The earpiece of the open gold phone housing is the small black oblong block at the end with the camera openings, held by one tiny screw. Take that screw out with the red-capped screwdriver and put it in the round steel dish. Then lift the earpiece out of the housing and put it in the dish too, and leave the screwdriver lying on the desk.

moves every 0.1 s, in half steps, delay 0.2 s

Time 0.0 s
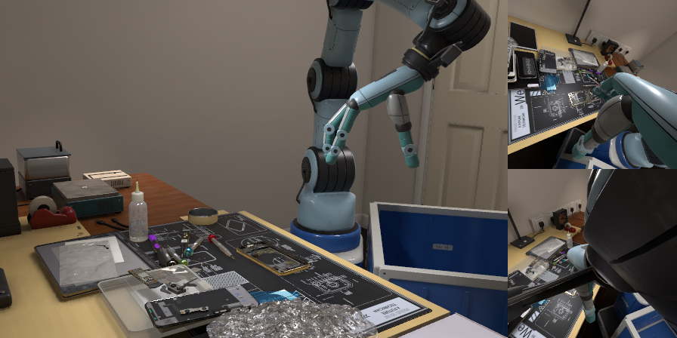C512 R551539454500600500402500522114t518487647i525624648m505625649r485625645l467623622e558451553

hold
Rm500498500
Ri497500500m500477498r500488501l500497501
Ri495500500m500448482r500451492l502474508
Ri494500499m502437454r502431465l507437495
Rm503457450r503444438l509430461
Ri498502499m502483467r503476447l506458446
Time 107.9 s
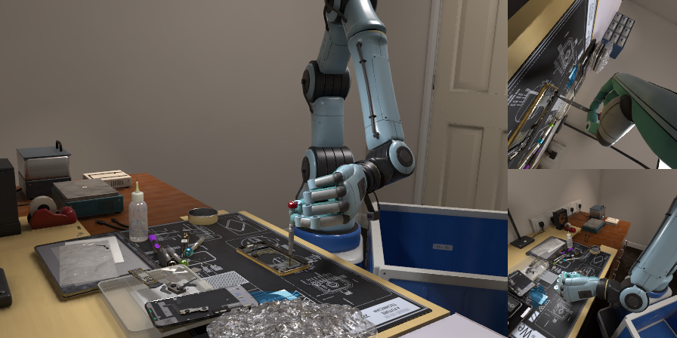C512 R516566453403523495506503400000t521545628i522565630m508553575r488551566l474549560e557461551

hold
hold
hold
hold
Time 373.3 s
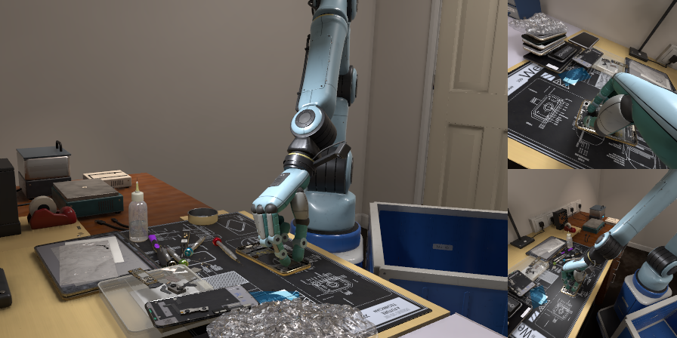C512 R518586458519596477417503444001t517542647i519570650m508552588r488549576l474548569e551458568

Rr500499502l501499501
hold
Ri500499500
hold
hold
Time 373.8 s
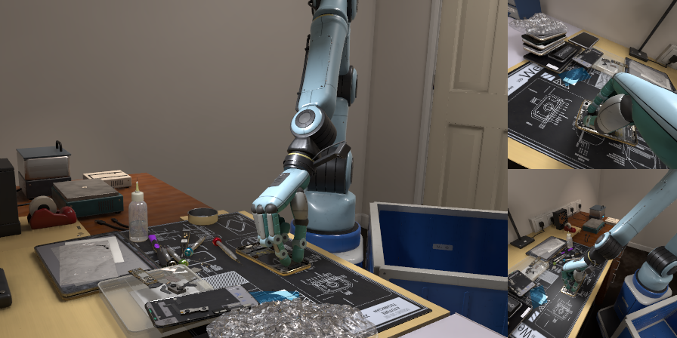C512 R518586458518596477417503444000t518543648i519568650m508552588r488548579l475546571e551458569

hold
R499500501
R500502503
hold
hold
R501502501
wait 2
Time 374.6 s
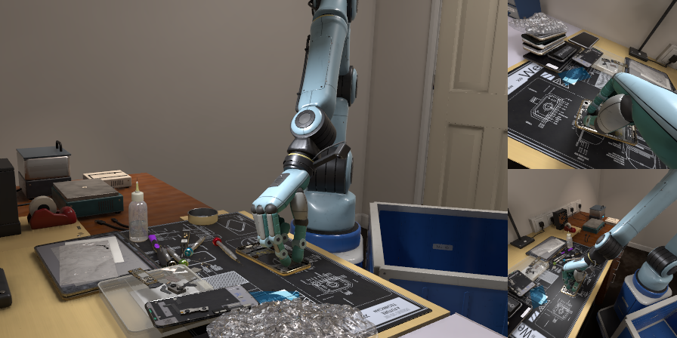C512 R518586458518596477417503444000t518543648i519568650m508552588r488548579l475546571e551458569

R500502500
hold
R500502500
R500502500
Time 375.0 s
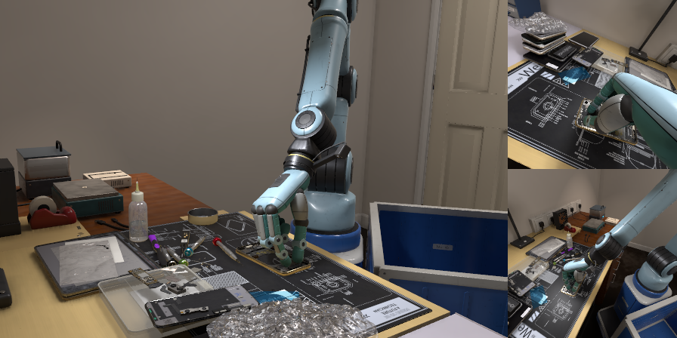C512 R518587458518596477417503444000t518543648i519568650m508552588r488548579l475546571e551459569

hold
R500502500
hold
R500500500
hold
Rt501501500
hold
Rt501501499
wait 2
R500500500499500501500t500499501
R500500500497500503500t499499501i500499500
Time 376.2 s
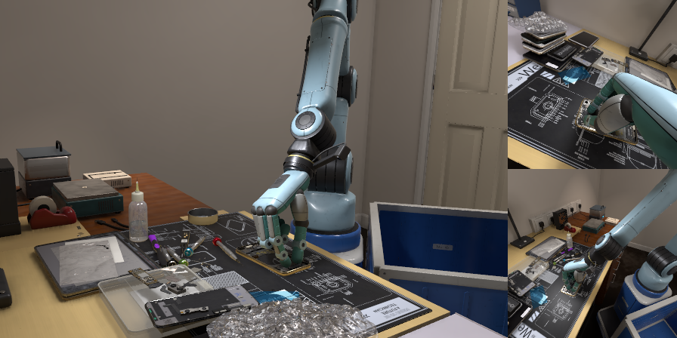C512 R518587458518596477417503444000t518544647i519568650m508552588r488548579l475546571e551459569

Rt499502500i500495500
R501500501t500506500i501494500
Ri501494500
R501502501t501503499i501496498
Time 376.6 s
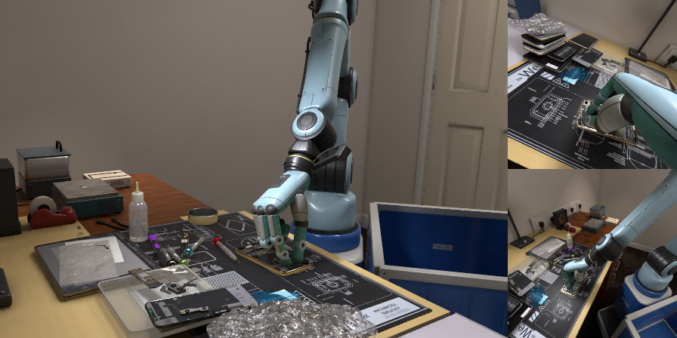C512 R518587458517595476417501444000t518544648i519566650m508552588r488548579l475546571e552460570

Rt500506497i501492497m500500497r500501497l500501498
Rt501507497i501494497m500500496r500500496l501500497
Rt501510498i501495499m500500496l501500497
Rt501511497i501494498m500500496r500500497l501501497
